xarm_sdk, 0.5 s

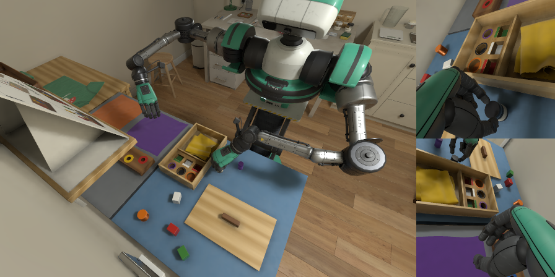R 378 -439 949, 0 -1 -100, 56 83 -1, 21, tips 15 29 125, 21 65 126, 4 65 125, -13 65 122, -28 67 110. L 409 -78 828, 0 0 -100, -70 71 0, 14, tips 15 -26 125, 15 -66 126, 6 -43 74, -10 -40 66, -21 -39 60. Base. Camera 794 120 1534, -53 -35 -77, -52 85 -3
right.set_servo_cartesian([378.5, -439.3, 948.9, -179.3, 0.4, 146.0])
right.set_gripper_position(190)
right.move_thumb(14.8, 28.7, 124.6)
right.move_index(20.9, 65.3, 125.9)
right.move_middle(3.9, 65.0, 125.2)
right.move_ring(-12.6, 65.3, 121.9)
right.move_little(-27.8, 67.5, 109.6)
left.set_servo_cartesian([409.5, -78.0, 827.9, -179.8, -0.2, -135.6])
left.set_gripper_position(120)
left.move_thumb(14.8, -26.1, 124.6)
left.move_index(15.0, -65.9, 125.6)
left.move_middle(6.5, -43.4, 74.3)
left.move_ring(-9.9, -40.1, 66.1)
left.move_little(-21.5, -39.1, 59.5)
base.move(0.0, 0.0, 0.0)

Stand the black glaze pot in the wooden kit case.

right.set_servo_cartesian([378.6, -439.1, 948.9, -179.3, 0.4, 146.0])
right.set_gripper_position(189)
right.move_thumb(14.9, 28.1, 124.5)
right.move_index(21.0, 65.2, 125.9)
right.move_middle(3.9, 64.6, 125.4)
right.move_ring(-12.6, 64.6, 121.9)
right.move_little(-27.8, 67.6, 109.6)
left.set_servo_cartesian([408.7, -78.3, 814.1, -179.7, -0.2, -135.6])
left.set_gripper_position(0)
left.move_thumb(15.7, -36.2, 122.3)
left.move_index(16.8, -54.2, 123.0)
left.move_middle(6.5, -43.4, 71.4)
left.move_ring(-9.9, -40.1, 63.1)
left.move_little(-20.5, -39.1, 56.5)
base.move(0.3, 0.0, 0.0)
